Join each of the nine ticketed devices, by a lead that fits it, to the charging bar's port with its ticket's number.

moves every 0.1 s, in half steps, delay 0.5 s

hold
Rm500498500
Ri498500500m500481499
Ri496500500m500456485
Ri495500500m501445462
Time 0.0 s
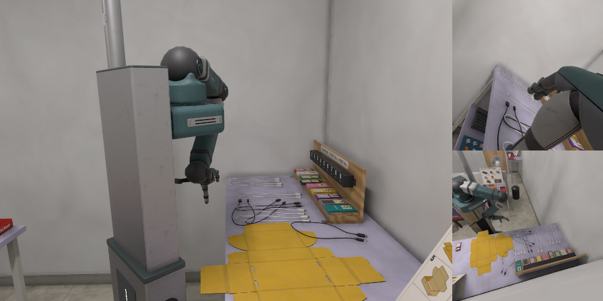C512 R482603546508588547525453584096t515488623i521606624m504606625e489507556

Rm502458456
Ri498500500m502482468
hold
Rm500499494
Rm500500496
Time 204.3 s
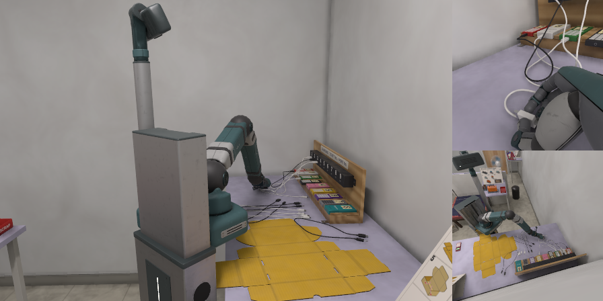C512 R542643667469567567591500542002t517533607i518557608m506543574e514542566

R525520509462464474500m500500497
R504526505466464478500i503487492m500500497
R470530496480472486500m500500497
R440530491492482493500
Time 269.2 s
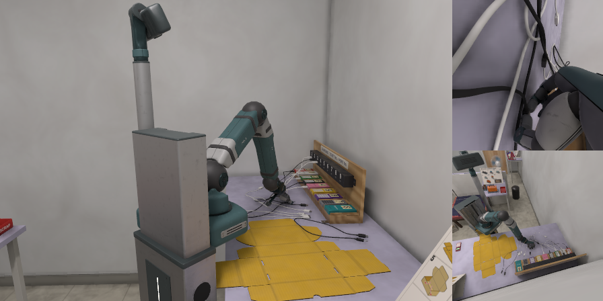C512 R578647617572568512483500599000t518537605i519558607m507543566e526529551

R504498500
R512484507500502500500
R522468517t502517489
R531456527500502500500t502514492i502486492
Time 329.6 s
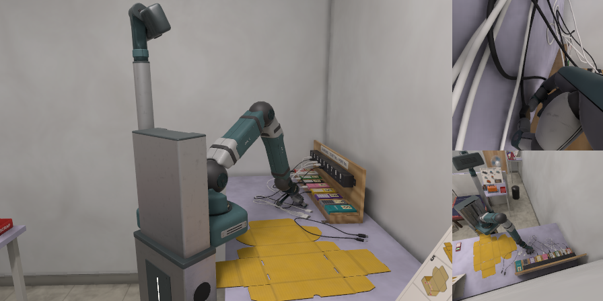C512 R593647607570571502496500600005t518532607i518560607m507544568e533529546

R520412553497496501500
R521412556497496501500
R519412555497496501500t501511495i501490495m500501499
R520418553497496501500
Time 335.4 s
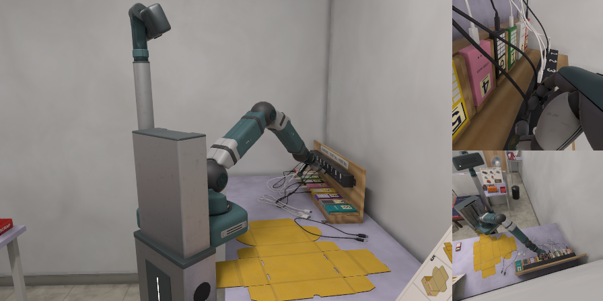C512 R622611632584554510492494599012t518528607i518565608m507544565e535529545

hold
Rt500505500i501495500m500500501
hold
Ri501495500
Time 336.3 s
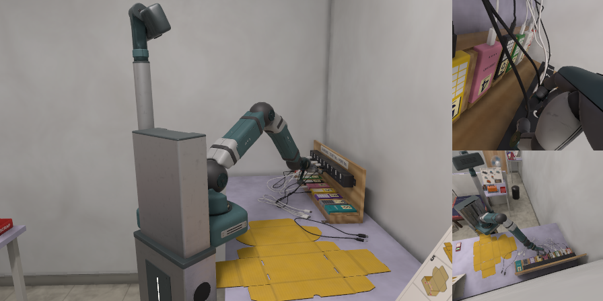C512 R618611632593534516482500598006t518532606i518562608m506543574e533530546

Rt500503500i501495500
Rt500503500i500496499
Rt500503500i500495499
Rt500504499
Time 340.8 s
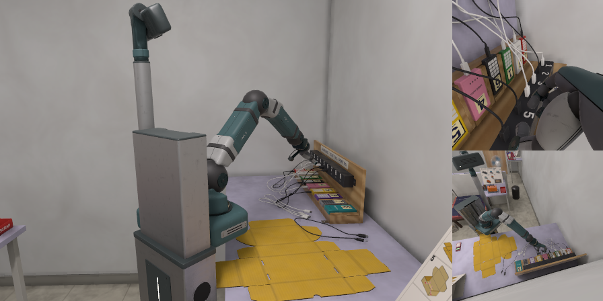C512 R608600631570571504495499600014t517526607i517568608m506544574e526517540

R394488464498498515500
R396488461498496515500
R404488459497498514500
R440492472
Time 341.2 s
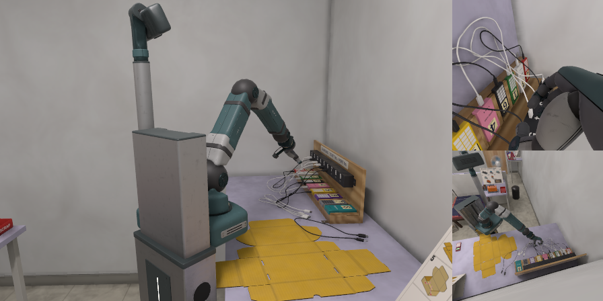C512 R586598627563577507492498600014t517526607i517568608m506544574e516507534

R477496492
R496500502499500502500
hold
hold
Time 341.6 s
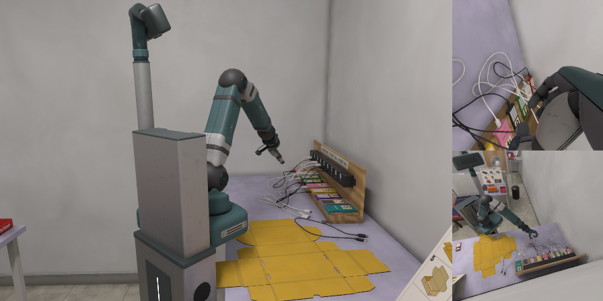C512 R563596619555583508491497600014t517526607i517568608m506544574e505499525

R500500500 B499500500
B490500500
B475500500
B461500499
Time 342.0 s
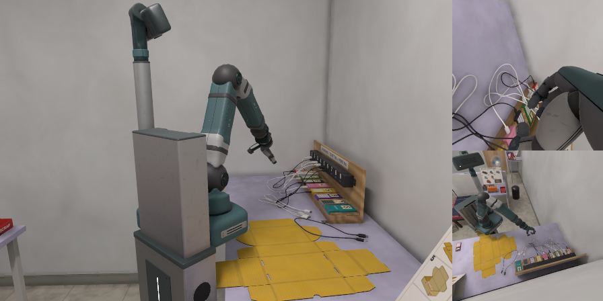C512 R556595616551585507490497599014t517526607i517568608m506544574e501496521

B454500499
B456500499
B467500499
B483500499
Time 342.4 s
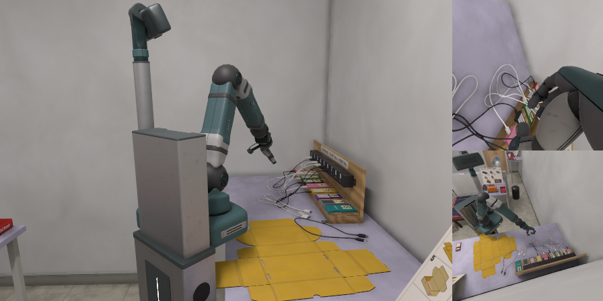C512 R555595615551586507490498599014t517526607i517568608m506544574e500496520

B496500496
B502500488
B502500477
R501498498 B502500467
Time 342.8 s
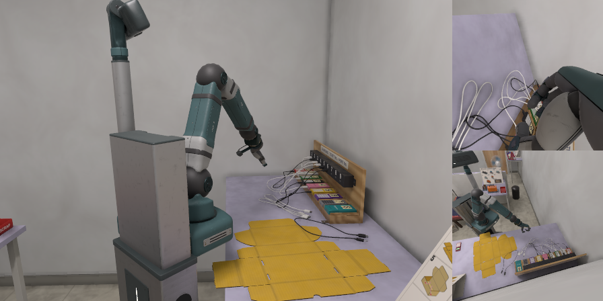C512 R541594602551586507490497599014t517526607i517568608m506544574e487496507

B502500458
R503502499 B503500448
B503500440
R501500498 B503500433
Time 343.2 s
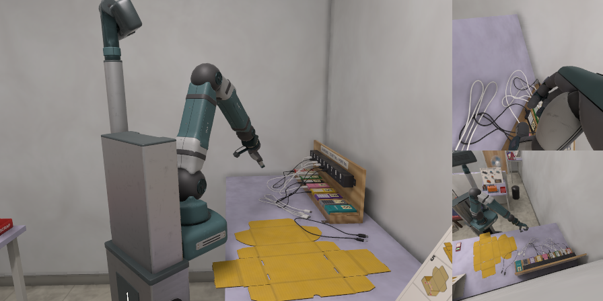C512 R541595598551586506492498600014t517526607i517568608m506544574e485496504

B503500428
B503500425
B504500422
B504500420
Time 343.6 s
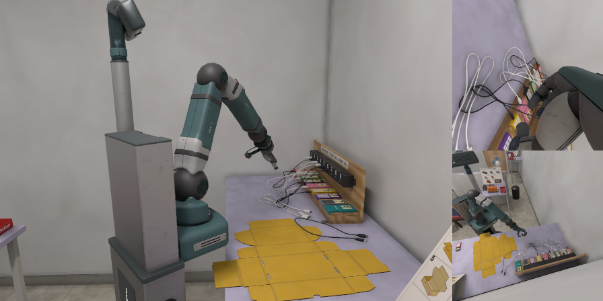C512 R558595587552585500504498600014t517526607i517568608m506544574e490496501

R502500498 B504500420
B504500421
B504500424
B503500429
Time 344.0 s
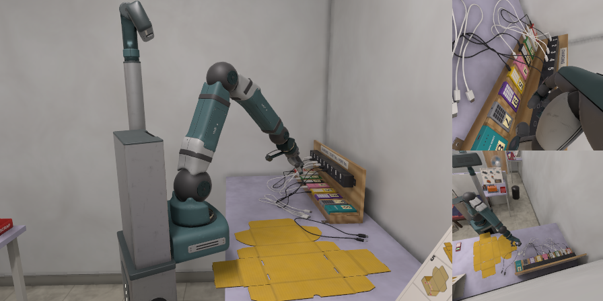C512 R582595564551586489525498597014t517526607i517568608m506544574e498496494

B503500434
R498498500 B503500441
B502500449
R500500500 B502500458
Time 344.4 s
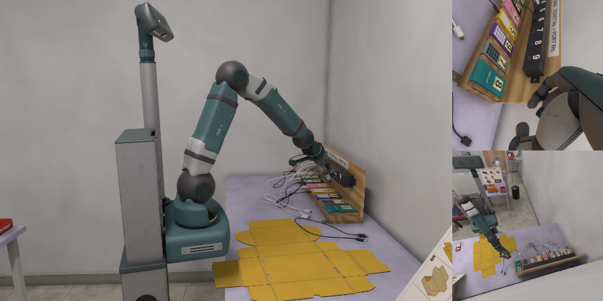C512 R604595533546585477548498588014t517526607i517568608m506544574e506496485

B502500468
R500500500 B501500478
R501500502 B500500488
hold
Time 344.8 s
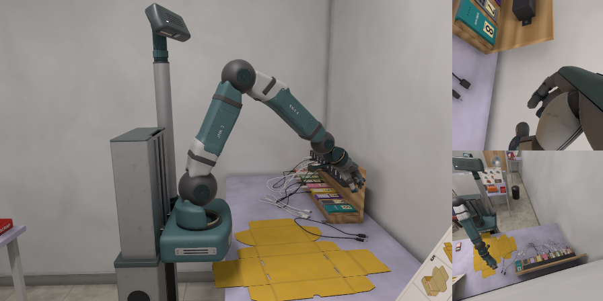C512 R616595503541586468564498576014t517526607i517568608m506544574e510496476

hold
hold
B500500500 E508500
E531499
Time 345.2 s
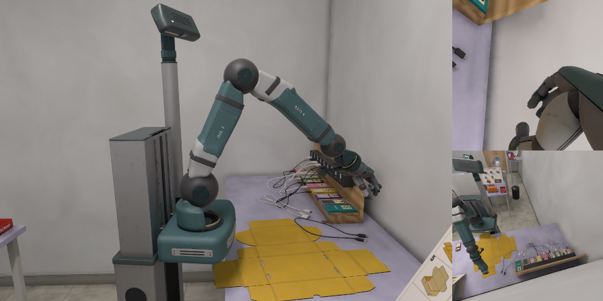C512 R619595487537586464572498569014t517526607i517568608m506544574e511496471

E564497
E596495
E617494
E623494
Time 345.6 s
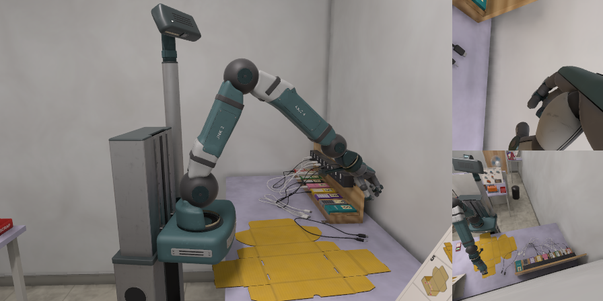C512 R619595486537586464572498569014t517526607i517568608m506544574e511496471

E611494
E583495
hold
hold
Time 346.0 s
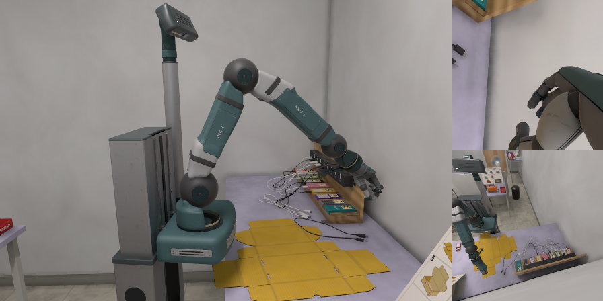C512 R619595486537586464572498569014t517526607i517568608m506544574e511496471

hold
hold
hold
hold
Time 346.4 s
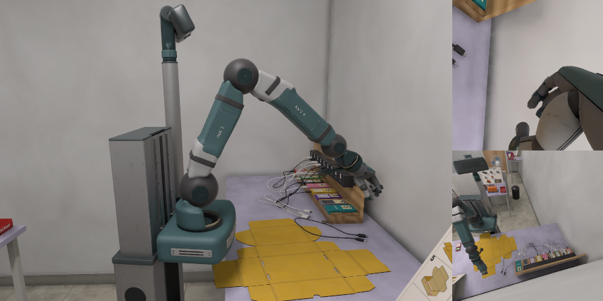C512 R619595486537586464572498569014t517526607i517568608m506544574e511496471

hold
R487516512503502503500
R473536524508502506500
R458556535511504509500
R446570543514506512500
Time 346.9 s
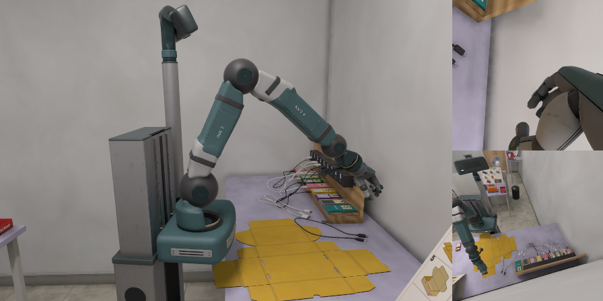C512 R619595486537586464572498569014t517526607i517568608m506544574e511496471

R440578547516508513500
R438580546516508513500
R435582543515508515500
R434582540515508515500
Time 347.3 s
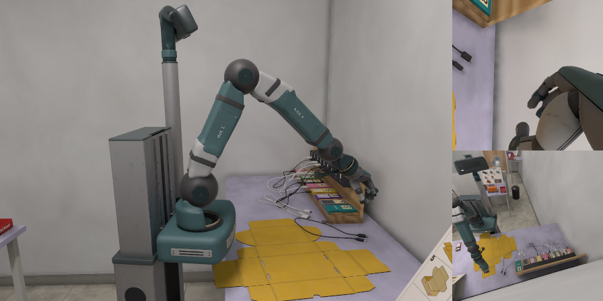C512 R615600490534588467573497568014t517526607i517568608m506544574e511496471

R432582539514508514500
R435580536514508514500
R451576525510506513500
R470568516505504509500
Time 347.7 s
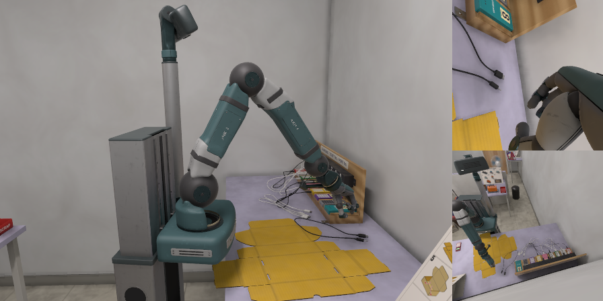C512 R602617499524594476577497563014t517526607i517568608m506544574e515498475

R484558508503502503500
R494548504
R498534499
R495522496
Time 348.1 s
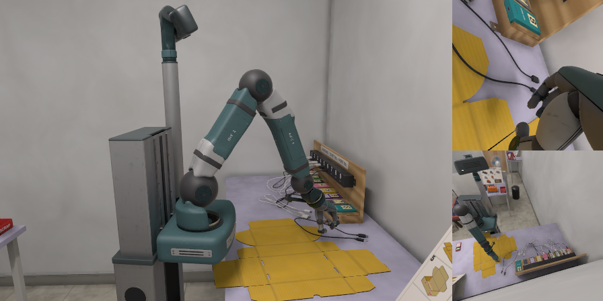C512 R588635507513598484581499558014t517526607i517568608m506544574e522503481

R489510489500502500500
R480504481
R478504476499504502500
R476504473499504502500
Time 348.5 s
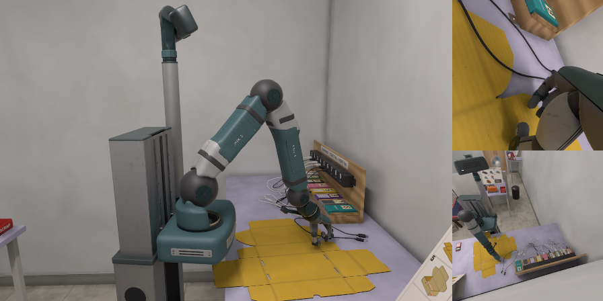C512 R585647508510598486582500557014t517526607i517568608m506544574e530510485

R476504473500504500500t501499500
R476504475i500499501
R478504476499504502500
R479504476
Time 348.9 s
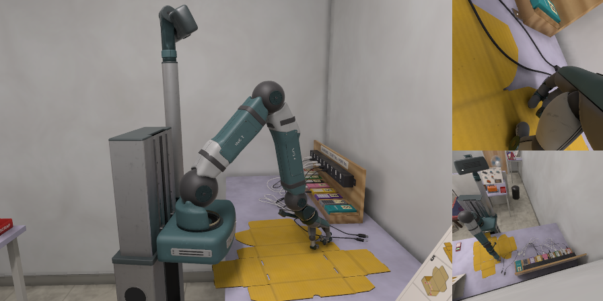C512 R582648506510598486583500556014t517527607i517568607m506544574e532511485

R485504483i500499501
hold
hold
Ri500499502
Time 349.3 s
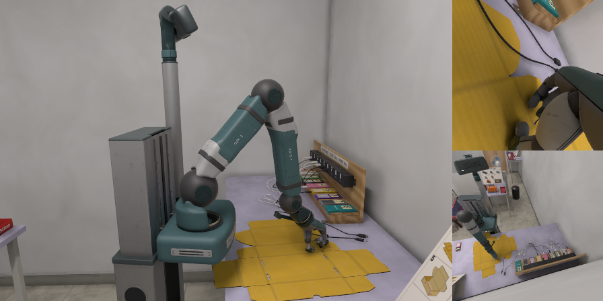C512 R578648501510598486585499553014t517527606i517568607m506544574e531510484

R499502497
R505486498
R517472501i500499501
R549474507500502500500i500499499
R579488513i500500499
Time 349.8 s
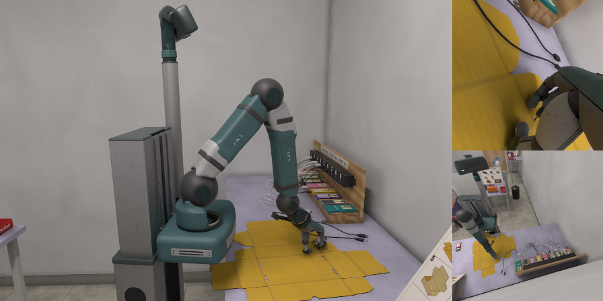C512 R576648499510598485585499552015t518526606i517568607m506544574e531509482

R593498516500504500500
R592500514
R578504510500502500500
R563510509500502500500
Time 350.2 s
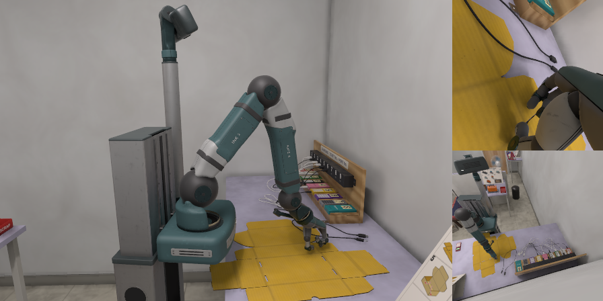C512 R578644499509598485585500552015t518526606i517567609m506544574e528507482

R539518505
R513524501
R497520497
R494510493501502498500
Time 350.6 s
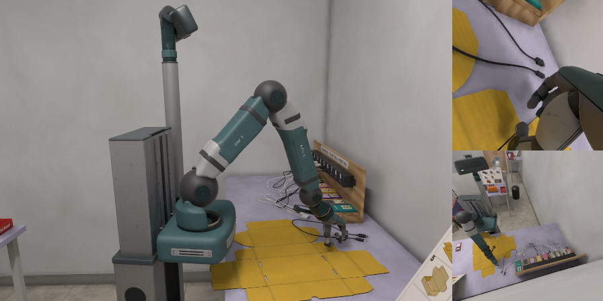C512 R597644502508598485587500550015t518526606i517567608m506544574e533511482

R490504487
R486502481500502500500
R485502479500504500500t499500500
R484502481
